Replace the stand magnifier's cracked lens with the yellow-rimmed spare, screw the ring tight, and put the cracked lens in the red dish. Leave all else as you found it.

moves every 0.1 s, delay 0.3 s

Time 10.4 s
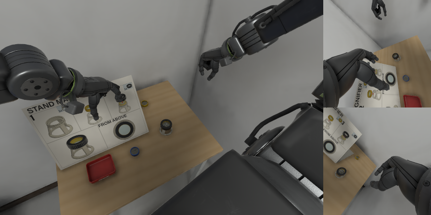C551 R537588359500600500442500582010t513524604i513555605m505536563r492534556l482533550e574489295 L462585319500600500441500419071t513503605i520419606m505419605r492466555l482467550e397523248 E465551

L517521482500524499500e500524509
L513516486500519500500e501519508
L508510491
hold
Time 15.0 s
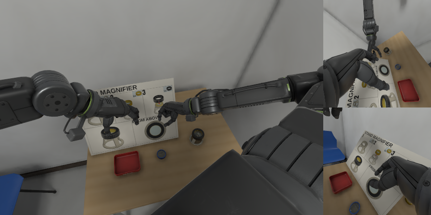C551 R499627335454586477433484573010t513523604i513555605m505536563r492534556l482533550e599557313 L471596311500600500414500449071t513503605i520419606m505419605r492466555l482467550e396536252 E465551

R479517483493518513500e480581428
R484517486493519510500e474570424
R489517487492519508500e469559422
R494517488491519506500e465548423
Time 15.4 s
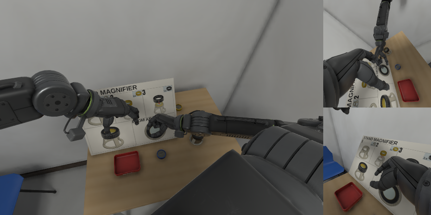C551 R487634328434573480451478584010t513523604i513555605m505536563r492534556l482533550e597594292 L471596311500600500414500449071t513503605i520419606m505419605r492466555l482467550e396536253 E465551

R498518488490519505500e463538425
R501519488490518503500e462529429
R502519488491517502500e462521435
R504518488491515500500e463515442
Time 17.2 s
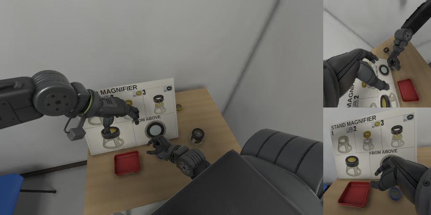C551 R486649319423564498498500600010t513523604i513555605m505536563r492534556l482533550e568617238 L471596312500600500414500449071t513503605i520419606m505419605r492466555l482467550e396536253 E465551

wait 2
R501499499
B499495495
B498484486
B497471475
B495459464
B493450455
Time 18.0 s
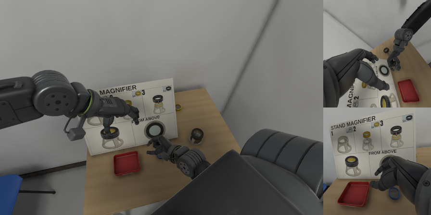C551 R487649319423564498498500600010t513523604i513555605m505536563r492534556l482533550e569617239 L471596312500600500414500449071t513503605i520419606m505419605r492466555l482467550e397536253 E465551

B492444451
B492442449
B492444450
B493450455
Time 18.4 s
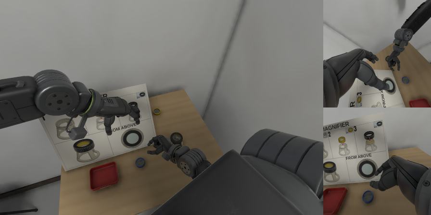C551 R487649319423564498498500600010t513523604i513555605m505536563r492534556l482533550e567617238 L471597312500600500414500449071t513503605i520419606m505419605r492466555l482467550e394536250 E465551

B495458463
B496469472
B498482484
hold
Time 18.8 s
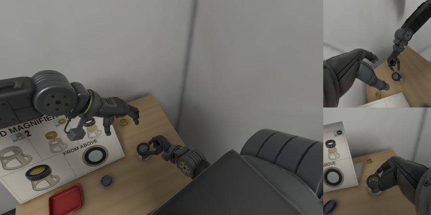C551 R486649318423563498498500600010t513523604i513555605m505536563r492534556l482533550e565617237 L470596311500600500414500449071t513503605i520419606m505419605r492466555l482467550e393536250 E465551

hold
hold
hold
hold
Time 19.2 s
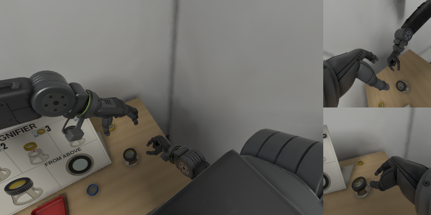C551 R486649319423564498498500600010t513523604i513555605m505536563r492534556l482533550e567617237 L470596311500600500414500449071t513503605i520419606m505419605r492466555l482467550e395536252 E465551

hold
hold
hold
hold
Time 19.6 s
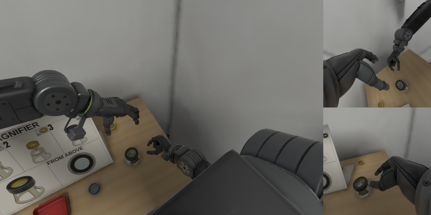C551 R486649319423564498498500600010t513523604i513555605m505536563r492534556l482533550e568617238 L471596312500600500414500449071t513503605i520419606m505419605r492466555l482467550e396536253 E465551

hold
hold
hold
E507501
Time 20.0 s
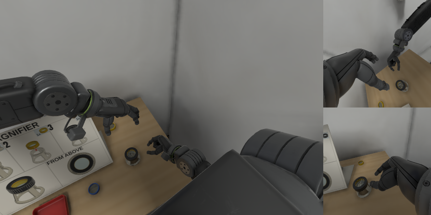C551 R487649319423564498498500600010t513523604i513555605m505536563r492534556l482533550e569617238 L471596312500600500414500449071t513503605i520419606m505419605r492466555l482467550e396536253 E465551

E529503
E562506
E592508
E610510
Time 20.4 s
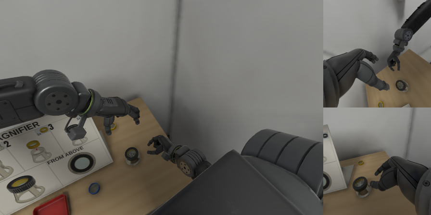C551 R488649319423564499499500600010t513523604i513555605m505536563r492534556l482533550e568617237 L472596312500600500413500451071t513503605i520419606m505419605r492466555l482467550e396536254 E466551

E607510
E584508
hold
hold
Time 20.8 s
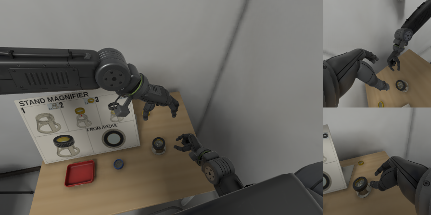C553 R520648318428564527535500594010t513523604i513555605m505536563r492534556l482533550e566616212 L503596317500600500401500485071t513503605i520419606m505419605r492466555l482467550e412535290 E487553

hold
hold
hold
hold
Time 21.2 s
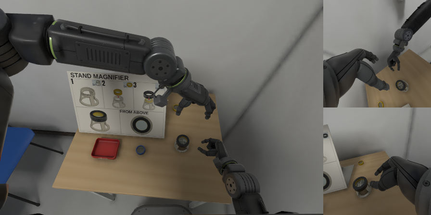C554 R539648311436564543555500583010t513523604i513555605m505536563r492534556l482533550e560616198 L522595314500600500400500508071t513503605i520419606m505419605r492466555l482467550e427535309 E500554

hold
R500506501500499500500e509501504 L500510500
R500511502500498500500e517501507 L500522503
R500516504e522502510 L500538506
R500515504500498500500 L500551508
R500511503 L500560509
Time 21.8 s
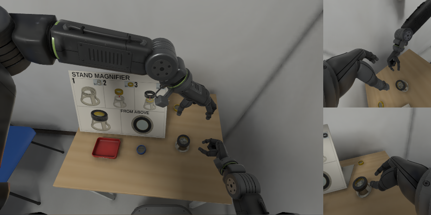C554 R540648311436564543555500583010t513523604i513555605m505536563r492534556l482533550e561616198 L522597314500600500400500508071t513503605i520419606m505419605r492466555l482467550e428535309 E500554

L500565509e511540504
L499566509e510541502
L499567509501501500500e513542501
L499566509e512545498
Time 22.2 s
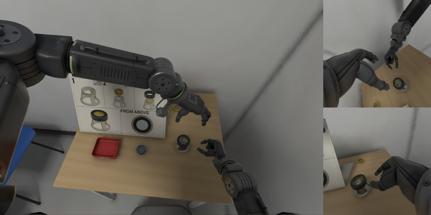C554 R539653313435564541553500585010t513523604i513555605m505536563r492534556l482533550e566616201 L523615318500600499400500508071t513503605i520419606m505419605r492466555l482467550e430547311 E500554

L499564510e511544496
L500553508e511538495
L499541506e509530495
L499525503e507519497
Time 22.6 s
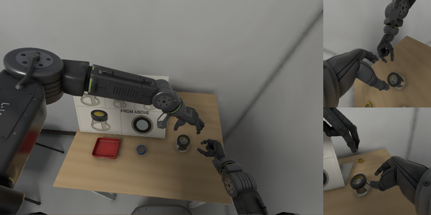C554 R539653313435564541553500585010t513523604i513555605m505536563r492534556l482533550e567616201 L523636321500600499400500509071t513503605i520419606m505419605r492466555l482467550e434561311 E500554

hold
L500504500
hold
hold
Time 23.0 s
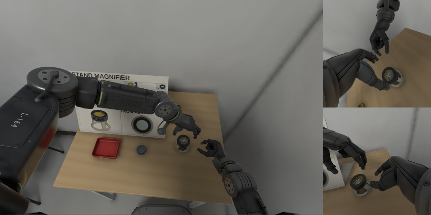C554 R539653313435564541553500585010t513523604i513555605m505536563r492534556l482533550e567616201 L523647323500600500400500509071t513503605i520419606m505419605r492466555l482467550e436568310 E500554

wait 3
L499499498
hold
hold
L499499499
hold
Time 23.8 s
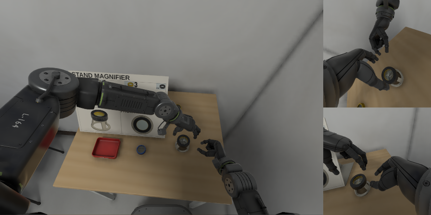C554 R539653313435564541553500585010t513523604i513555605m505536563r492534556l482533550e567616201 L523647323500600500400500509071t513503605i520419606m505419605r492466555l482467550e437569310 E500554

hold
R496508501500499500500 L500500499500508500500
R493516503 L500501499500515500500
R491524505500498500500 L500502499500521500500
R490527506 L500503500500524500500
R490527506 L500503500500525500500
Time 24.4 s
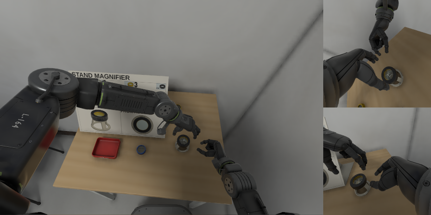C554 R539654313435564541553500585010t513523604i513555605m505536563r492534556l482533550e567616201 L523647323500600500401500513071t513503605i520419606m505419605r492466555l482467550e437569310 E500554

R491524505500499500500 L500503499499525499500
R493516503 L500502498500525499500
L499502499500525499500e520506499
R498503500 L500502499500525500500
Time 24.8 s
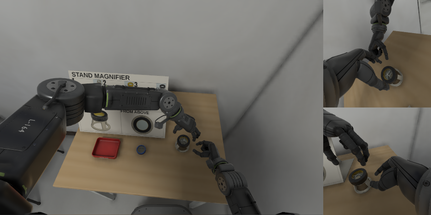C554 R536664315434564540552500586010t513523604i513555605m505536563r492534556l482533550e565619206 L523649323500600500409500541071t513503605i520419606m505419605r492466555l482467550e440576308 E500554

L500502499500524500500
L500503499500524500500
L500503499500525500500
L500503499500525500500
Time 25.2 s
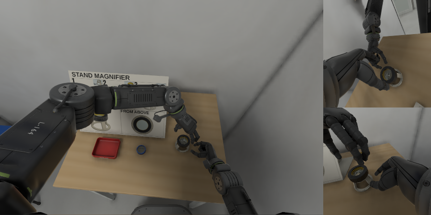C554 R535666316434564539551500586010t513523604i513555605m505536563r492534556l482533550e565619207 L523649323500600500421500561071t513503605i520419606m505419605r492466555l482467550e445578307 E500554

L500502500500525500500e529506493
L500502499500524500500
L499502499500522501500
L499502499500516501500
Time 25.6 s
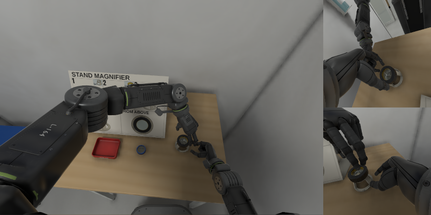C554 R535666316434564539551500586010t513523604i513555605m505536563r492534556l482533550e565619207 L523650323500600499440501580071t513503605i520419606m505419605r492466555l482467550e453579306 E500554

L499501499
L499500499501504500500
hold
hold
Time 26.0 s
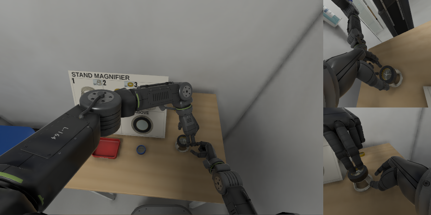C554 R535666316434564539551500586010t513523604i513555605m505536563r492534556l482533550e565619207 L523651323500600499461501592071t513503605i520419606m505419605r492466555l482467550e462581304 E500554

hold
R498500500
R497500501
R495501502
R493501503501500499500
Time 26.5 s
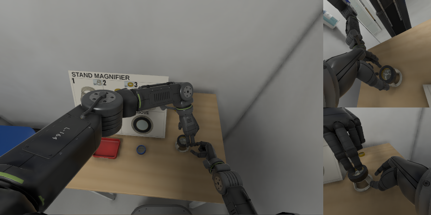C554 R535666316434564539551500586010t513523604i513555605m505536563r492534556l482533550e565619207 L523651323500600500462500592071t513503605i520419606m505419605r492466555l482467550e462580304 E500554

R493502503
R493502503
R493502503
R493502503
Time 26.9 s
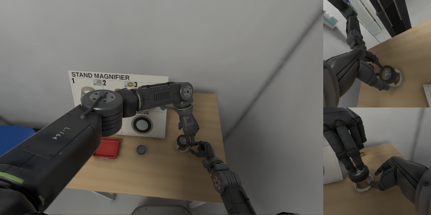C554 R533666316434564539551500586010t513523604i513555605m505536563r492534556l482533550e564620208 L523651323500600500462500592071t513503605i520419606m505419605r492466555l482467550e462580304 E500554

R493502503
R493502503
R493501503
R493501503
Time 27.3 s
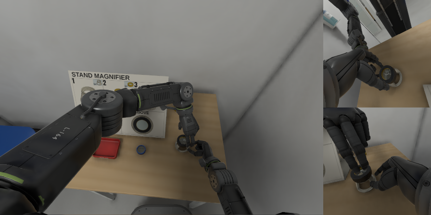C554 R531667318434564540551499586010t513523604i513555605m505536563r492534556l482533550e562621209 L523651323500600500462500592071t513503605i520419606m505419605r492466555l482467550e462580304 E500554

R493501503
R493502503
R493502503
R493502503
